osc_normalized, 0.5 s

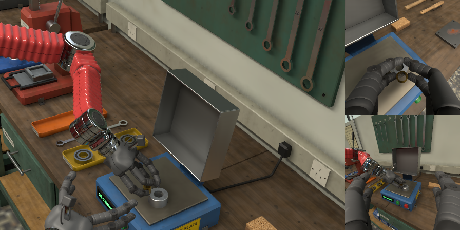R 559 -136 349, 27 96 -7, 96 -28 -6, 126, tips 18 -74 147, 18 74 147, -18 74 147, -18 -74 147. L 620 135 165, 72 5 -70, 7 -100 0, 0, tips 18 8 146, 18 -5 146, -18 -18 146, -18 18 146. Camera 794 -931 1124, -10 82 -56, 98 18 8

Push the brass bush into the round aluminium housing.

[0.000, 0.000, 0.000, 0.000, 0.000, 0.000, -1.00, 0.000, 0.000, 0.000, 0.000, 0.000, 0.000, 0.000, 0.000, 0.000, 0.000, 0.000, 0.000, 0.163, 0.075, -0.034, 0.001, 0.001, 0.022, 1.00, 0.000, 0.000, 0.000, 0.000, 0.000, 0.000, 0.000, 0.000, 0.000, 0.000, 0.000, 0.000]
